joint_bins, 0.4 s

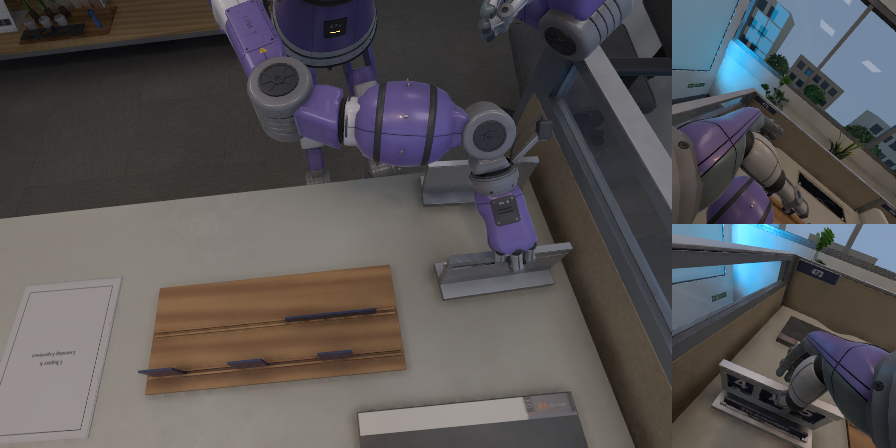R joints 116 -5 -88 66 48 -69 87, 623 179 130, 3 26 -96, 100 -9 0, 20, tips 15 29 124, 24 64 125, 6 65 125, -10 41 66. L joints 114 29 -25 131 55 -105 124, 473 45 505, 41 -85 -34, -89 -45 7, 96, tips 15 12 123, 21 -106 124, 4 -106 125, -13 -107 122. Torso joints 340. Base. Camera 831 -124 729, -47 4 -88, 20 98 -7

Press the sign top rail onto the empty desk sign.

134 114 124 114 133 112 116 55 128 128 128 128 128 128 128 128 128 128 128 128 128 128 128 128 128 128 128 255 128 128 128 128 128 128 128 128 128 128 128 128 128 128 128 128
